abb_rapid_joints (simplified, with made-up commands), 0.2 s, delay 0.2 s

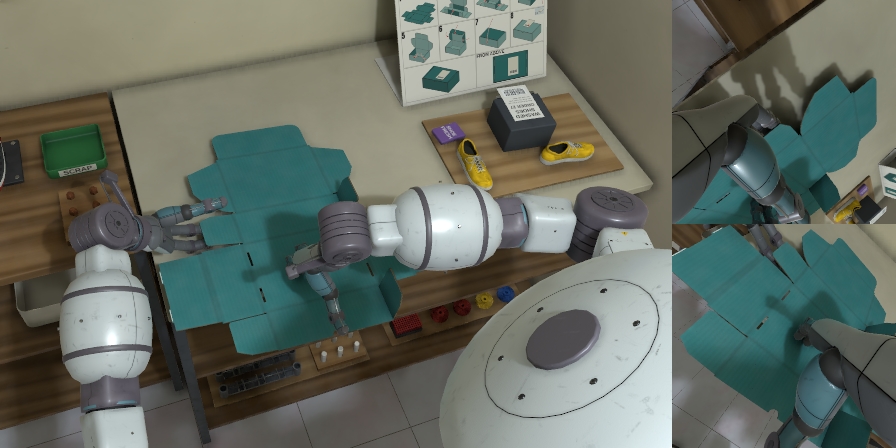R joints 90 32 -82 113 55 -89 73, 589 15 859, -38 -4 -92, 92 10 -38, 119, tips 21 -44 130, 30 160 130, 6 160 132. L joints 57 26 -15 81 73 -84 101, 819 157 896, 8 -99 -12, -24 -13 96, 119, tips 21 14 152, 30 -130 153, 6 -130 155. Torso joints 465. Base. Camera -12 283 1995, 54 -26 -80, -35 -94 7
T_ROB_R: MoveAbsJ [90.1,32.1,-82.0,113.0,55.2,-88.6,72.6], v10, fine, tool0;
T_ROB_R: g_MoveTo 119.0;
T_ROB_R: Set_thumb [21.3,-44.1,130.1];
T_ROB_R: Set_index [29.9,159.6,130.4];
T_ROB_R: Set_middle [5.8,160.0,131.6];
T_ROB_L: MoveAbsJ [57.1,26.1,-14.8,81.5,73.3,-83.9,101.0], v10, fine, tool0;
T_ROB_L: g_MoveTo 119.0;
T_ROB_L: Set_thumb [21.4,13.7,151.9];
T_ROB_L: Set_index [29.9,-130.1,153.4];
T_ROB_L: Set_middle [5.9,-130.2,154.6];
Set_torso [465.5];
Set_base [0.0,0.0,0.0];

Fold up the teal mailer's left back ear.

T_ROB_R: MoveAbsJ [91.7,29.2,-81.0,101.9,62.2,-88.0,65.9], v300, fine, tool0;
T_ROB_R: Set_thumb [21.4,-44.2,130.1];
T_ROB_R: Set_index [29.8,159.6,130.1];
T_ROB_R: Set_middle [5.8,160.2,131.2];
T_ROB_L: MoveAbsJ [57.0,26.2,-14.8,81.7,73.2,-83.9,101.1], v10, fine, tool0;
T_ROB_L: Set_thumb [21.4,13.5,151.9];
T_ROB_L: Set_index [29.9,-129.6,153.6];
T_ROB_L: Set_middle [6.2,-131.1,154.9];
